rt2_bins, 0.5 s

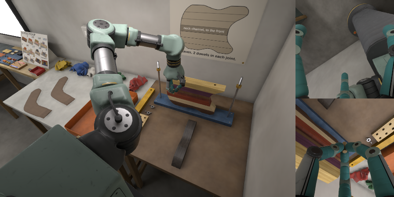R 145 -637 231, 0 1 -100, 91 41 0, 4, tips 0 -10 145, 9 5 146, -9 5 146. L 340 176 532, 0 0 -100, 0 -100 0, 142, tips 0 82 147, 71 -41 147, -71 -41 147. Base. Camera -165 -105 787, 49 -52 -70, -80 -59 -11

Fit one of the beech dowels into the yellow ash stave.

0 130 52 156 128 128 128 255 128 128 128 128 128 128 128 128 128 128 128 128 128 128 128 0 128 128 128 128 128 128 128 128 128 128 128 128
